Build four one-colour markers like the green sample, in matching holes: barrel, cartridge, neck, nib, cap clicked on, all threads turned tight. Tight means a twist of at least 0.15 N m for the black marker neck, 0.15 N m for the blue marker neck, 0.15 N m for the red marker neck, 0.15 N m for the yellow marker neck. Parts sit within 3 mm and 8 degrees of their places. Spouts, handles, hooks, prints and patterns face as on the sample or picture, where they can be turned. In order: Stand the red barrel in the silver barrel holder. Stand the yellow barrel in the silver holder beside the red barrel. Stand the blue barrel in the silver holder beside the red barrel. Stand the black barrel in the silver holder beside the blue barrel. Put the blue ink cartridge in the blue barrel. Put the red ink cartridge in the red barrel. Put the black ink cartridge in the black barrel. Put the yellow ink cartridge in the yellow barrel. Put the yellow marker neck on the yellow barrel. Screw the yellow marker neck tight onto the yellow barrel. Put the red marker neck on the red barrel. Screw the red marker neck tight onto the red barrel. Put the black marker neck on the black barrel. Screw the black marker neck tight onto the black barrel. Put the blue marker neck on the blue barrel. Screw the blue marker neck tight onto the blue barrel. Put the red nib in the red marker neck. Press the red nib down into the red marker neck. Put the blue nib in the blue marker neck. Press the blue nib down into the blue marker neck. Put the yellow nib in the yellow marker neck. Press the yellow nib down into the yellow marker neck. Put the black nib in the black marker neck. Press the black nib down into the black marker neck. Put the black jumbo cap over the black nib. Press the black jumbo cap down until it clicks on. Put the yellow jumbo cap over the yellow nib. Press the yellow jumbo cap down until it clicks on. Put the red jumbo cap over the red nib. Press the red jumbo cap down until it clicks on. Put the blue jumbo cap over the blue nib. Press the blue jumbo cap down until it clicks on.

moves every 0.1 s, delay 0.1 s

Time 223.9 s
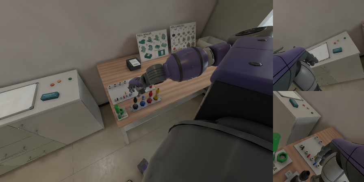C550 R500608339500600500427501568034t515523624i524571625m506571625r490540565e588533322 L383533256500600500570500429096t515512623i521394624m504394625r487393622e391532181 E455550

R501514549500487500500
R501518551500487500500
R501519552500487500500
R502519549500487500500
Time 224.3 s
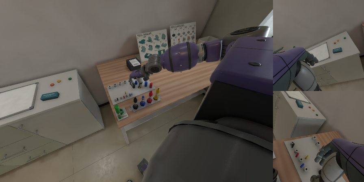C550 R500614360500600499415501552034t515523624i524571625m506571625r490540566e585533324 L383533256500600500570500429096t515512623i521394624m504394625r487393622e391532180 E455550

R502518546501488500500e475504516
R502518547501489500500e470509517
R501518548501488500500e467518515
R501519541501488500500
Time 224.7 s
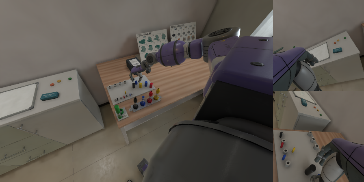C550 R501621378501600499408501539034t515523624i524571625m506571625r490540566e574536331 L384533256500600500570500429096t515512623i521394624m504394625r487393622e391532180 E455550

R501516529501490501500
R501511516501494501500
hold
R501501502
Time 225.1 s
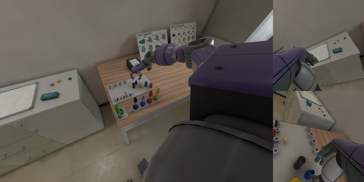C550 R502628392499600499403500524034t515523624i524571625m506571625r490540566e562545335 L384533256500600500570500429096t515512623i521394624m504394625r487393622e391532180 E455550

hold
R500500500
R499504499
R499513499500499499500
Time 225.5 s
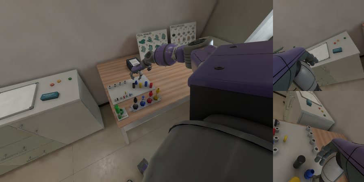C550 R502628392500600500403500525034t515523624i524571625m506571625r490540566e562545335 L384533256500600500570500429096t515512623i521394624m504394625r487393622e391532180 E455550

R499520500
R500522500
R500520500
R500514500
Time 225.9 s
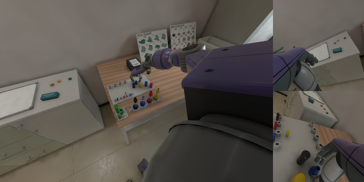C550 R501636392501600500403501524034t515523624i524571625m506571625r490540566e558550335 L384533256500600500570500429096t515512623i521394624m504394625r487393622e391532180 E455550

R500510500
hold
hold
hold
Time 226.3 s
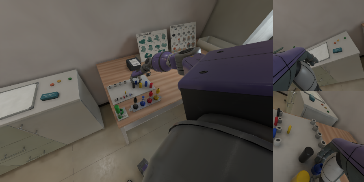C550 R501640392500600500403500524034t515523624i524571625m506571625r490540566e556553335 L384533256500600500570500429096t515512623i521394624m504394625r487393622e391532180 E455550

hold
Rt500504500i500496500m501495500
hold
Rt500504500i500496500m500495500
Rt500504500i500496500m500495500
Ri500496500m500495500
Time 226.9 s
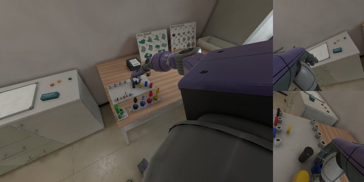C550 R501640392501600500403501524026t515526624i524567625m507567625r490540566e556553335 L384533256500600500570500429096t515512623i521394624m504394625r487393622e391532180 E455550

Rt500504500i500496500m500495500
Rt500499500i500496500m500499500
Ri500496500
Rt500502500i499500500m500498499
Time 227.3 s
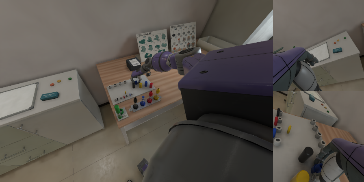C550 R501640392501600500403501524020t515528625i524563625m507563626r490540566e556553335 L384533256500600500570500429096t515512623i521394624m504394625r487393622e391532180 E455550

Rt501510498i499498499m500495498
Rt502517496i499496498m499492497r500500497
Ri499494498
R500496500i499493498m499492497r500500497
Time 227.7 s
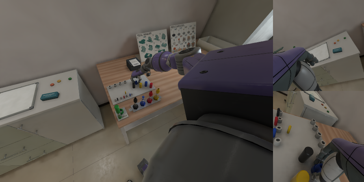C550 R501640392501600500403501524018t515529624i523562625m506562625r490540565e556553335 L384533256500600500570500429096t515512623i521394624m504394625r487393622e391532180 E455550

R500489500500501499500t501514496m500492497r500500497
R500479499500501498500
R500470497499502497500t501515495r500500497
R501466490499502497500t501516495i499493498m500492497r500500497e518471501
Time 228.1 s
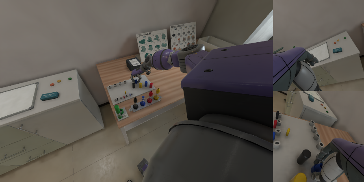C550 R501635392502600500403502525017t515530624i523562625m506562625r490540561e559549335 L384533256500600500570500429096t515512623i521394624m504394625r487393622e391532180 E455550

R504469477499502497500t501518494i499492497m500490496
R507475465499502497500t501519494i499491497r500501498
R509481458498503497500r500501498
R509484454498503497500
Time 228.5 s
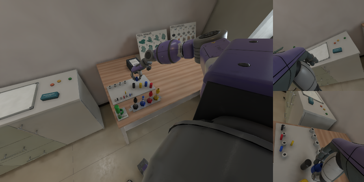C550 R503622382507600499404507528017t515530624i524562625m507562625r490541558e570538333 L383533256500600500570500429096t515512623i521394624m504394625r487393622e391532180 E455550

R508486452498502496500t502519494r500501499
R508488452498502496500
R509489453498502497500
R509490454498502497500r499501499
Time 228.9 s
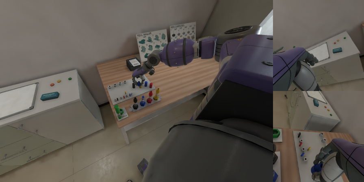C550 R507615362512599497406512531017t514530624i524561625m507562625r490542556e584533325 L383533256500600500570500429096t515512623i521394624m504394625r487393622e391532180 E455550

R509494456498502496500
R507500464498502497500
R504507476498502498500
R501509487
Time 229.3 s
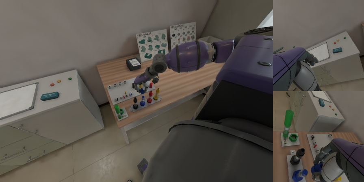C550 R511613343516598495408517534017t514530624i524561625m507562625r489543555e591532319 L383533256500600500570500429096t515512623i521394624m504394625r487393622e391532180 E455550

R500505495499500499500
hold
hold
hold
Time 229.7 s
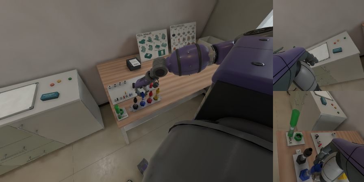C550 R512615339518598493408519535017t514530624i524561625m507562625r489543555e591532319 L383533256500600500570500429096t515512623i521394624m504394625r487393622e391532180 E455550

R500502501501499500500
R500504501
R500505500501500501500
R501504500501500500500t503519494
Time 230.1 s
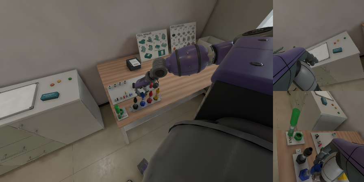C550 R511616340518598494408519534017t514530624i524561625m507562625r489543555e591532319 L383533256500600500570500429096t515512623i521394624m504394625r487393622e391532180 E455550

R502503500
R503502499
R503501499501500502500
R503502499502500505500
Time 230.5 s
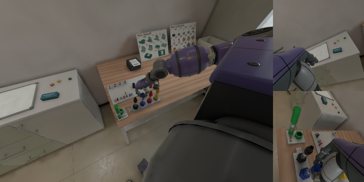C550 R512617339518598495408518534017t515530624i524561625m507562625r489543555e591532319 L383533256500600500570500429096t515512623i521394624m504394625r487393622e391532180 E455550

R503502499502500508500
R502501500503500511500
R501502500503500510500e510500490
R501503499501500507500
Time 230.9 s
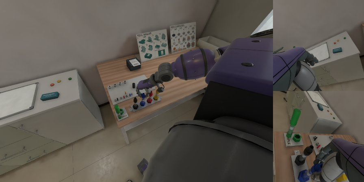C550 R513618339505600499406505535017t515530624i524561625m507562625r489543555e595531315 L383533256500600500570500429096t515512623i521394624m504394625r487393622e391532180 E455550

hold
hold
R500501500500500500500
hold
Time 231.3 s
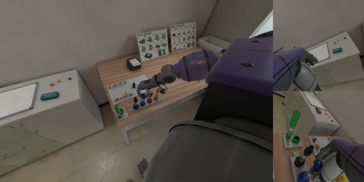C550 R513618339500600500406501535017t515530624i524561625m507562625r489543555e597531313 L384532255500600500570500429096t515512623i521394624m504394625r487393622e391532180 E455550

hold
hold
hold
R500500500500504500500t504523492i498490497m499487494
R500500500500509500500t505529488i497486495m499484492
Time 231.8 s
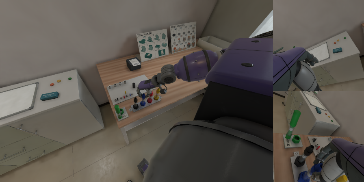C550 R513618339500600500406500535017t515530624i524561625m507562625r489543555e597531313 L384532255500600500570500429096t515512623i521394624m504394625r487393622e391532180 E455550

R500500500500513500500t504530487
R500500500500518500500t504531487i497485494m498483492
R500500499500526499500m498483492
R500500499500533500500
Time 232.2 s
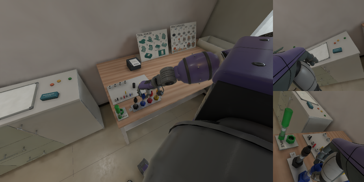C550 R513618339500600500415500553016t516531624i523562625m507561625r489543555e597532313 L384532255500600500570500429096t515512623i521394624m504394625r487393622e391532180 E455550

R500500501501539500500
R500500501501545500500
R499500500500551500500
R499500500500553500500
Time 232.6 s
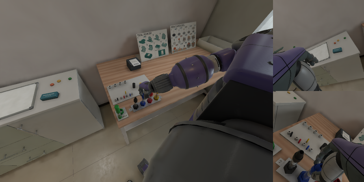C550 R513618339500600500458500591016t516531624i523562625m506561625r489543555e590534319 L384532255500600500570500429096t515512623i521394624m504394625r487393622e391532181 E455550

R499500500500553500500
R500501500500553500500e447507526
R500501499500552499500t502531487
R500501499499553499500
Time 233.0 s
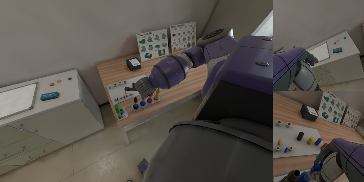C550 R513618339499600501536500593016t516531624i523561625m506561625r489543555e569537333 L384533255500600500570500429096t515512623i521394624m504394625r487393622e391532180 E455550

R500501499499549499500e470507509
R499500499499534499500
R498500499499523500500e492509500
R500501499499514500500e502517496
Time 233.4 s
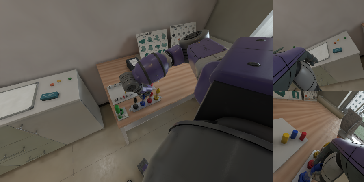C550 R513618339500600501587499550016t514531624i523561625m506561625r489543555e556540337 L384533255500600500570500429096t515512623i521394624m504394625r487393622e391532180 E455550

R500501500500506500500
R500500500500502500500
hold
hold
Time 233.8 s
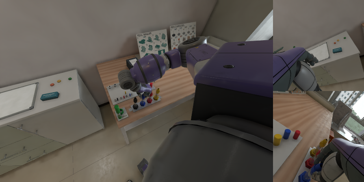C550 R513619339500600500593499538016t514531624i523561625m506561625r489543555e557545337 L383533256500600500570500429096t515512623i521394624m504394625r487393622e391532180 E455550

hold
R500500500500499500500t502518494i499492497m500490496
R500500500500497500500t500502500i500499500m500499500
R500500500500495501500t500499500i500501500m500501500
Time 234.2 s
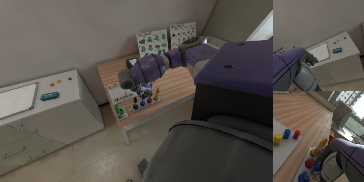C550 R513619339501600500592499538016t514531624i523561625m506561625r489543555e557545337 L383533256500600500570500429096t515512623i521394624m504394625r487393622e391532180 E455550

R500500500500489501500t500499500i500502500m500502500
R501500500500473500500t500499500i500502500m500502500
R501500500500457500500t500498500i500502500m500502500
R500500500500448500500t500495499i500506500m500506499r500499503
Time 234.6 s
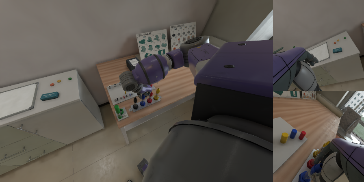C550 R513619339500600500582500558021t514528624i523564625m506564626r489543555e560544336 L383533256500600500570500429096t515512623i521394624m504394625r487393622e391532180 E455550

R500500499500448500500i500505500r501497506
R500500499500447500500t501498500m500504500r501498508
R500500500500448500500r501498506
R501500500500448501500r500500505
